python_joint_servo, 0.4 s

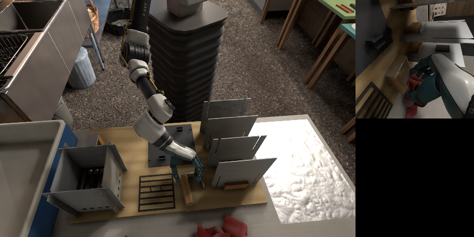R joints 18 31 74 64 -47 -102, 577 -425 76, 64 -30 -70, 42 91 0, 42, tips 15 18 125, 21 75 126, 4 75 125, -12 76 122, -28 78 109. Torso joints 457. Base. Camera 769 -594 710, -52 35 -78, 57 82 0
arm.servo_j([0.306, 0.545, 1.290, 1.113, -0.823, -1.778])
arm.gripper.move(0.042)
arm.move_thumb(0.015, 0.018, 0.125)
arm.move_index(0.021, 0.075, 0.126)
arm.move_middle(0.004, 0.075, 0.125)
arm.move_ring(-0.012, 0.076, 0.122)
arm.move_little(-0.028, 0.078, 0.109)
torso.move(0.457)
base.move(0.000, 0.000, 0.000)

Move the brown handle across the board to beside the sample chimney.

arm.servo_j([0.396, 0.515, 1.067, 1.207, -0.792, -1.979])
arm.move_middle(0.004, 0.075, 0.126)
arm.move_little(-0.028, 0.077, 0.109)
base.move(0.000, 0.000, 0.001)
